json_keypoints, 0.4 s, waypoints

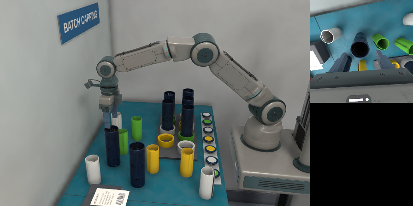R 680 119 214, 0 0 -100, -6 -100 0, 76. Base. Camera 369 1061 756, 13 -89 -43, -99 -14 0
{"arm": {"points": [679.8, 119.2, 334.0, 683.1, 166.6, 213.9, 677.1, 71.3, 214.1]}, "base": [0.0, 0.0, 0.000]}

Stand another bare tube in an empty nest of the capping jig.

{"arm": {"points": [682.0, 124.0, 285.2, 685.0, 171.3, 165.1, 679.0, 75.9, 165.4]}, "base": [0.1, 0.0, 0.000]}
